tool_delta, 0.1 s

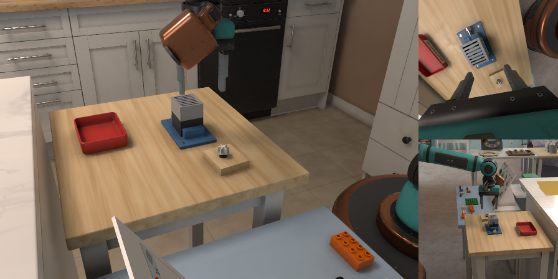R -13 258 669, 0 100 -1, 97 0 22, 68. Camera 378, 0 49 87, 100 -1 0

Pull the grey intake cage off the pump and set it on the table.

R538475509500501481500
